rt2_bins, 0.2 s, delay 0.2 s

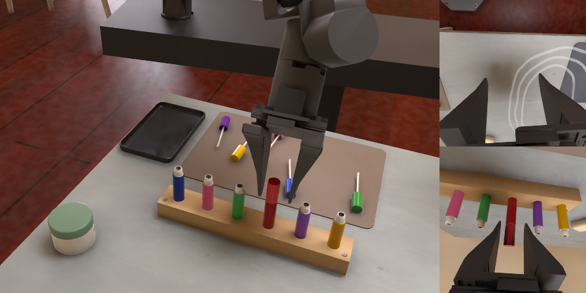R 572 -29 79, 62 -7 -78, 11 99 -1, 34. L 397 300 103, 0 4 -100, 3 100 4, 75. Camera 1019 -23 471, -79 -14 -60, -20 98 4

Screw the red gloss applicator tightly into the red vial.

0 130 125 129 129 127 195 138 128 128 128 128 128 128 0
